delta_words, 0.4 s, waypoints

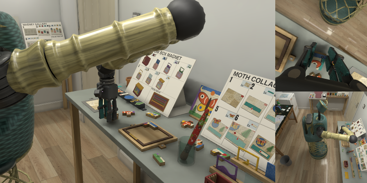R -126 511 1157, 0 100 0, -72 0 69, 39. Camera 1355, 0 33 95, 100 -1 0

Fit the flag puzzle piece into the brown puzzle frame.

R up 14 tipaway 0 close 5
